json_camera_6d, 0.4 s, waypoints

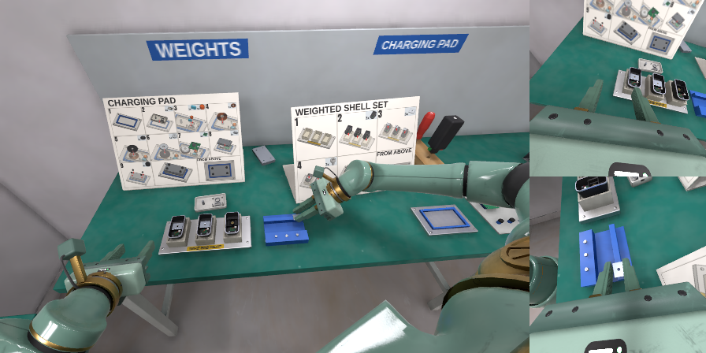R 100 112 658, -72 54 44, -8 -69 72, 18. L -281 157 482, -12 -22 97, 99 -9 10, 52. Base. Head -29 44. Camera 577, 0 -71 -70
{"right": {"position": [0.100, 0.112, 0.658], "rotation": [-0.691, -0.478, -0.543, -0.083, -0.693, 0.716], "gripper": 0.018}, "left": {"position": [-0.281, 0.157, 0.482], "rotation": [-0.068, -0.971, -0.228, 0.991, -0.093, 0.100], "gripper": 0.052}, "base": [0.000, 0.000, 0.000], "head": [-0.498, 0.776]}

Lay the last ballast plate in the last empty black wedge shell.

{"right": {"position": [0.091, 0.085, 0.629], "rotation": [-0.688, -0.477, -0.546, -0.087, -0.694, 0.715], "gripper": 0.000}, "left": {"position": [-0.281, 0.157, 0.482], "rotation": [-0.068, -0.971, -0.228, 0.991, -0.093, 0.100], "gripper": 0.052}, "base": [0.000, 0.000, 0.000], "head": [-0.497, 0.776]}
